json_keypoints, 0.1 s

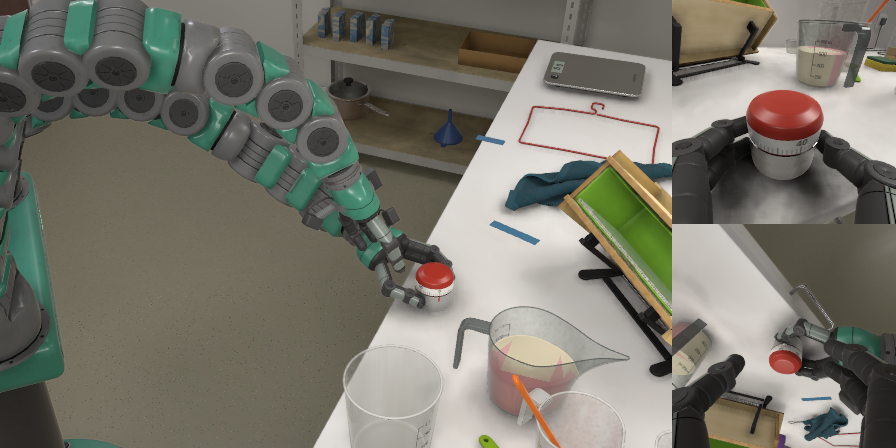R 648 -434 130, 37 -11 -92, -13 98 -17, 76, tips 0 -47 146, 12 46 147, -12 46 147. L 740 -432 22, 44 -86 -27, -89 -46 0, 55, tips 0 36 145, 12 -36 146, -12 -36 146. Camera 230 -1385 956, 27 75 -60, 94 -35 -1
{"right": {"points": [603.7, -420.8, 240.8, 654.4, -481.3, 138.4, 641.6, -387.4, 121.8], "thumb": [0.0, -47.2, 145.7], "index": [11.5, 46.1, 146.8], "middle": [-11.5, 46.1, 146.8]}, "left": {"points": [687.0, -329.5, 55.2, 706.5, -449.3, 22.5, 773.0, -415.1, 22.5], "thumb": [0.0, 35.8, 144.7], "index": [11.5, -35.9, 146.4], "middle": [-11.5, -36.3, 146.3]}}

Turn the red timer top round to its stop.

{"right": {"points": [603.7, -420.2, 240.5, 658.0, -480.3, 139.6, 638.0, -388.0, 120.0], "thumb": [0.0, -47.5, 145.7], "index": [11.5, 46.5, 146.8], "middle": [-11.5, 46.5, 146.8]}, "left": {"points": [686.9, -329.5, 55.5, 713.1, -445.8, 22.9, 766.3, -418.5, 22.9], "thumb": [0.0, 1.4, 133.0], "index": [11.5, -7.8, 139.4], "middle": [-11.5, -7.4, 138.3]}}
